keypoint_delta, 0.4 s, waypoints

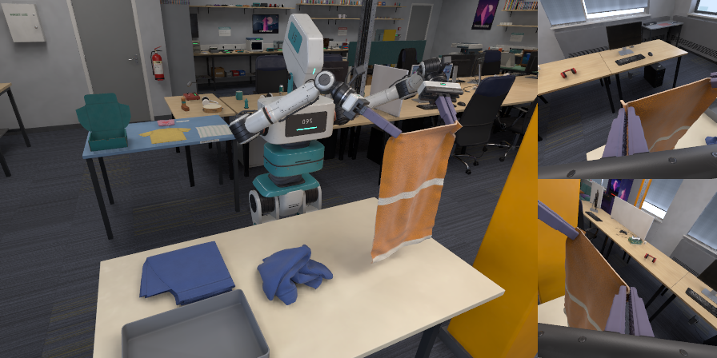R 372 296 877, 76 46 -46, -41 -21 -89, 7. L 582 297 965, 1 54 -84, -100 -7 -6, 4. Base. Camera 1635, 0 46 89, 100 -1 0

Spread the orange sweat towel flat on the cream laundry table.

R516507461501502503497499495 L518507463508501500499500501
